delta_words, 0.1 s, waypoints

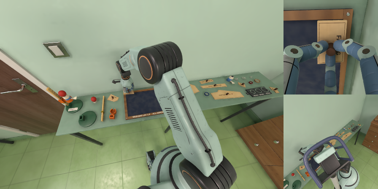R -112 622 478, -1 100 0, 36 0 93, 11, tips 0 -13 146, 12 7 146, -12 6 146. Base. Camera 713, 0 82 57, 100 0 0

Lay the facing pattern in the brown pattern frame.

R right 5 down 3 away 1 close 11t500504498i496498498m504498499 B500500500
